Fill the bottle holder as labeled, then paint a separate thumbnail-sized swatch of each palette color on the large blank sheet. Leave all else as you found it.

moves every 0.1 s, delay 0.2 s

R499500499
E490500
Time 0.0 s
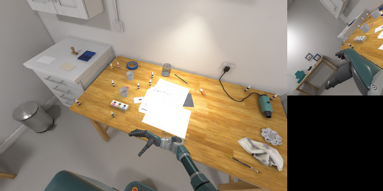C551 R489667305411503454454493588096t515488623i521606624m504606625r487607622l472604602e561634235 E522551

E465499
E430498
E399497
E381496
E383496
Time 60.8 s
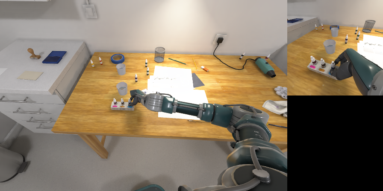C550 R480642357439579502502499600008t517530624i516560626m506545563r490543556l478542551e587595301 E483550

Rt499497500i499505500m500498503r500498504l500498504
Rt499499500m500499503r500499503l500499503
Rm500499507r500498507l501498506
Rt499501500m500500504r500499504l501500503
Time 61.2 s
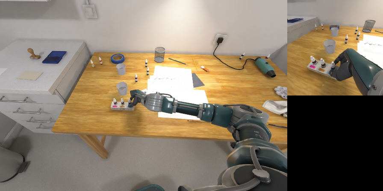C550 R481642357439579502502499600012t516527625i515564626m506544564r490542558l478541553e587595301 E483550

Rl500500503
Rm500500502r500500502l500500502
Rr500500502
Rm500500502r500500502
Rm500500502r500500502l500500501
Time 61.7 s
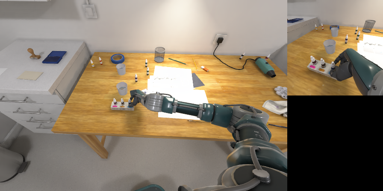C550 R480642357439579502502499600012t515528625i515566626m507543571r490540564l478540558e587595301 E483550

R500498499t500497500i500503500m500500502
R504493498t500492500i500508500m500500502
R508488498t500490500i500510500m500500502l501499501
R511484499
R511484499
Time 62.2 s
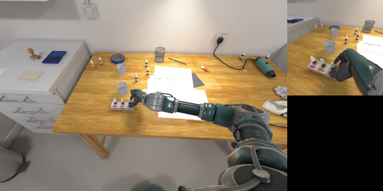C550 R482640357439579502502499600022t515521625i515573626m507543573r490540566l478540559e589594301 E483550

R511484499
R510486498
R506491499
hold
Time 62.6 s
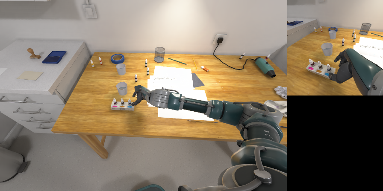C550 R487633357439579502502499600027t515518625i515576626m507543574r490540566l479539560e593589300 E483550

hold
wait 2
Rt500498500i500503500
Rt500491501i500511501
Rt500480501i500520500
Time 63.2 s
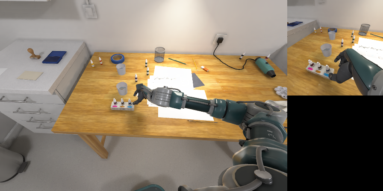C550 R487633357439579502502499600029t515517625i515578626m507543574r490540566l479539560e593589300 E483550

Rt500475499i500521499
Rt500480497i500518497
hold
hold
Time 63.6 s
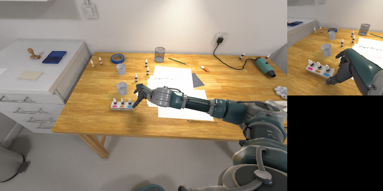C550 R487633357439579502502499600067t515491624i515603625m507543574r490540566l479539560e593589300 E483550

hold
Rt500499500
hold
B500499500
B499496500
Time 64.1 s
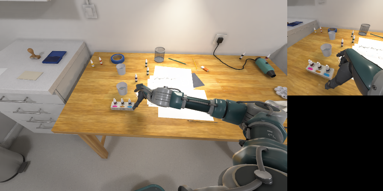C550 R487633357439579502502499600072t515487623i515605624m507543574r490540566l479539560e593589300 E483550

B498492500
B497489500
B496485499
B495482499
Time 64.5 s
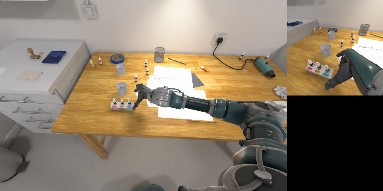C550 R488633357439579502502499600072t515488623i515605624m507543574r490540566l479539560e595589300 E483550

B494479500
B494476500
B493473500
B492470499
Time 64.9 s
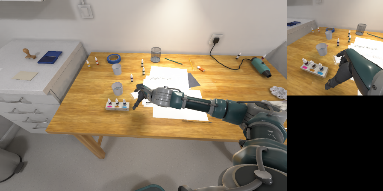C550 R488633357439579502502499600072t515488623i515605624m507543574r490540566l479539560e595589300 E483550

B491467499
B491464499
B490461499
B490459499
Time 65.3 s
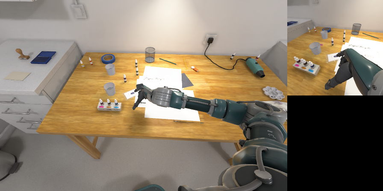C550 R488633357439579502502499600072t515488623i515605624m507543574r490540566l479539560e596589300 E483550

B489456499
B488454499
B487451499
B487450499
